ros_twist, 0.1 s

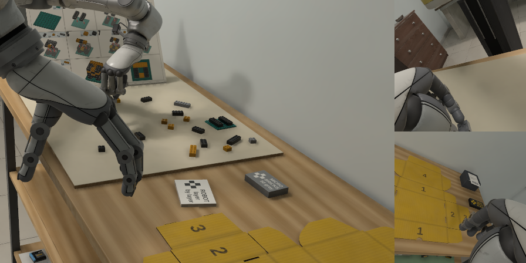R 493 -400 280, 0 0 -100, 100 0 0, 104, tips 9 -10 133, 25 112 135, 7 113 135, -11 113 131. L 413 416 73, -3 -1 -100, 42 91 -3, 1, tips 18 -38 122, 19 -63 124, 7 -47 70, -11 -44 63. Base. Camera 619 -997 598, 2 92 -39, 100 2 8

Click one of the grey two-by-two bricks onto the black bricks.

right_twist: {linear: {x: 0.000, y: 0.000, z: 0.000}, angular: {x: 0.00, y: 0.00, z: 0.00}}
right_gripper: {position: 0.104}
right_thumb: {thumb_x: 0.000, thumb_y: 0.000, thumb_z: 0.000}
right_index: {index_x: 0.000, index_y: 0.000, index_z: 0.000}
right_middle: {middle_x: 0.000, middle_y: 0.000, middle_z: 0.000}
right_ring: {ring_x: 0.000, ring_y: 0.000, ring_z: 0.000}
left_twist: {linear: {x: 0.282, y: 0.040, z: -0.002}, angular: {x: -0.04, y: 0.09, z: 1.27}}
left_gripper: {position: 0.000}
left_thumb: {thumb_x: 0.000, thumb_y: 0.000, thumb_z: 0.000}
left_index: {index_x: 0.000, index_y: 0.000, index_z: 0.000}
left_middle: {middle_x: 0.000, middle_y: 0.000, middle_z: 0.000}
left_ring: {ring_x: 0.000, ring_y: 0.000, ring_z: 0.000}
cmd_vel: {linear: {x: 0.000, y: 0.000}, angular: {z: 0.00}}
